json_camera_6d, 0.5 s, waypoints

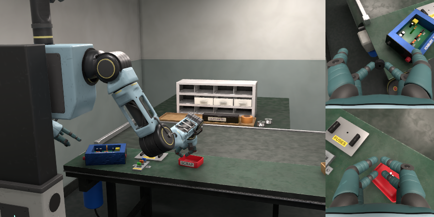R 93 194 1567, -13 62 78, 97 -9 23, 4, tips 19 -11 130, 19 9 130, -19 11 130, -19 -11 130. L -445 148 1631, 50 57 65, 72 14 -68, 112, tips 19 75 127, 19 -75 127, -19 -18 130, -19 18 130. Base. Camera 591, -2 -98 -22
{"right": {"position": [0.093, 0.194, 1.567], "rotation": [-0.213, -0.783, 0.585, 0.968, -0.090, 0.233], "gripper": 0.004, "thumb": [0.019, -0.011, 0.130], "index": [0.019, 0.009, 0.130], "middle": [-0.019, 0.011, 0.130], "ring": [-0.019, -0.011, 0.130]}, "left": {"position": [-0.445, 0.148, 1.631], "rotation": [0.470, -0.814, 0.341, 0.724, 0.135, -0.676], "gripper": 0.112, "thumb": [0.019, 0.075, 0.127], "index": [0.019, -0.075, 0.127], "middle": [-0.019, -0.018, 0.130], "ring": [-0.019, 0.018, 0.130]}, "base": [0.000, 0.000, 0.000]}

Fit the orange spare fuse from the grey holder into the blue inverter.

{"right": {"position": [0.013, 0.188, 1.556], "rotation": [-0.532, -0.674, 0.513, 0.786, -0.168, 0.595], "gripper": 0.010, "thumb": [0.019, -0.013, 0.131], "index": [0.019, 0.014, 0.131], "middle": [-0.019, 0.014, 0.131], "ring": [-0.019, -0.013, 0.131]}, "left": {"position": [-0.445, 0.148, 1.631], "rotation": [0.470, -0.814, 0.341, 0.725, 0.136, -0.676], "gripper": 0.112, "thumb": [0.019, 0.075, 0.127], "index": [0.019, -0.075, 0.127], "middle": [-0.019, -0.001, 0.123], "ring": [-0.019, 0.001, 0.123]}, "base": [0.001, 0.000, -0.001]}
